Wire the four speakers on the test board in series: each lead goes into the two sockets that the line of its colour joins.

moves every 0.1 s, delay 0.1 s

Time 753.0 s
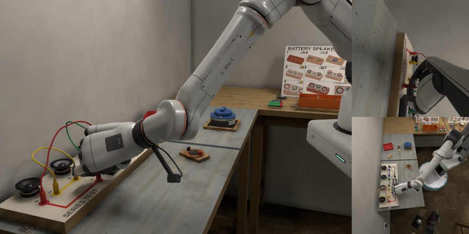C517 R449596441462564567410491457000t523553654i526579656m509563590r486559580l469559573e572484445

R503511503
R503513503
R503513503
hold
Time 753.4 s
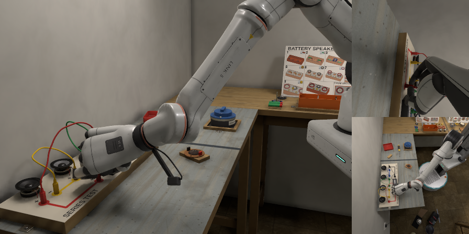C517 R449597441462564567410491457000t522553653i526579656m509564589r485560580l469560572e572485445

R503510503
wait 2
R502506502
R502503502
R501500501
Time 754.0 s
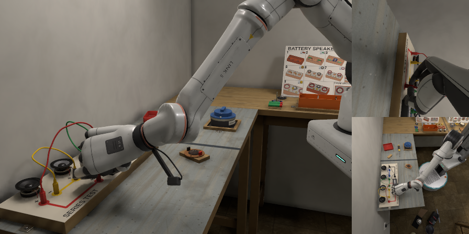C517 R449597441462564567410491457000t522553654i526579656m509564589r485560580l469560572e572485445

R501499501
R501498501
R501497501
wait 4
R501496501
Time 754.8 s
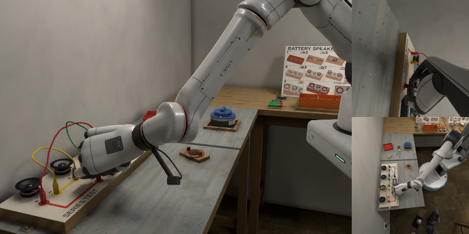C517 R449597441462564567410492457000t523553654i526579656m509564589r485560580l469560572e572484445

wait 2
R501497501t503515492i503485492
R501498501t499500500i500499500
Rt500499500i500501500
R501498501t500498500i500502500
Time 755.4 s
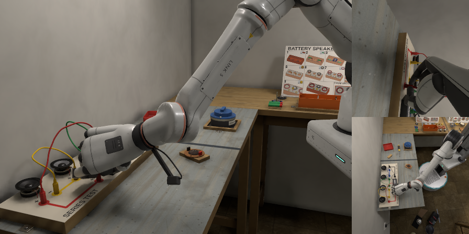C517 R449597441462564567410492457000t523553654i526579656m509564589r485560580l469560572e572484445

R503494498t500498499i500502499
R505489494t500498499i500502499
R507482491499499500500t500492500i499509500m500498506r500499502l501497503
R508475490499497500500t501491501i499510501m500497510r500497509l500498504
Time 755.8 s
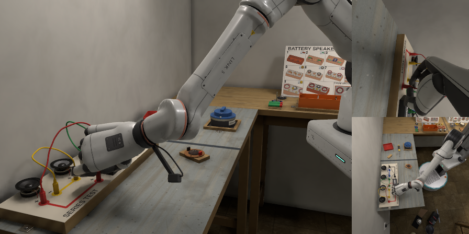C517 R450594440462564567410492457002t523550654i526582656m509564589r485560580l469560572e573483445

R510468489499495499500i499508501m500497511l501497508
R511461487499493500500m500500509r500499505
R516459487500491500500m500501506r500500503l501500504
R521460486500490499500m500501504r500500503l500500502
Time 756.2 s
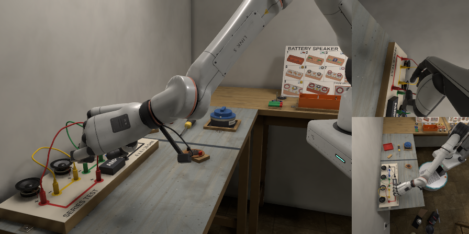C517 R453581434457564563414491450014t524541655i525592657m509561601r486557589l469556580e582473447

R525462486500490499500l500500503
R528463485500490499500r500500503
R527468487500491499500r500500503l501500502
R525472488500492499500
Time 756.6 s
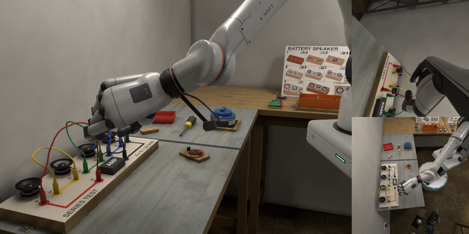C517 R463564427447564556423491437015t524541655i525592657m509562605r486557592l469556583e596461452

R519479491500494499500m500500501l501499501
R513486494500496500500
R507493498500498500500
hold
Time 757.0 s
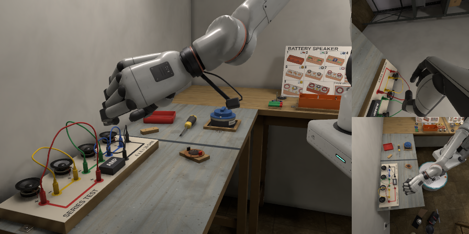C517 R471554422442564550430491429015t524541655i525592657m509562605r486557594l470555585e606455456

R501500501500500499500
hold
hold
hold
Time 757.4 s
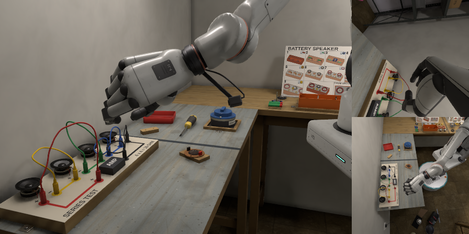C517 R472554422442564550430492429015t524541655i525592657m509562605r486557594l470555585e607455456

hold
hold
R501500501
hold
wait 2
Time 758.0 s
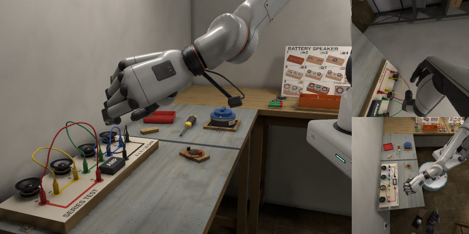C517 R472554422442564550430492429015t524541655i525592657m509562605r486557594l470555585e607455456

hold
hold
hold
hold
